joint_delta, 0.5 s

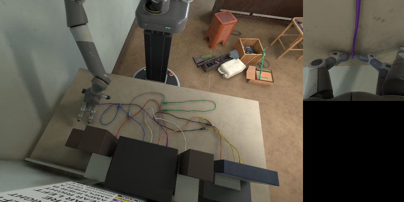R joints 53 75 35 100 71 -61 -108, 591 -345 9, 24 -53 -81, 96 26 12, 22, tips 0 -24 158, 30 125 156, 0 22 160, -30 124 157. Torso joints 896. Base. Camera 876 158 863, -42 -10 -90, -22 98 0

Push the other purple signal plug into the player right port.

R497506498496496501504485t500506500i500500500m500490500r500500500 B500500500
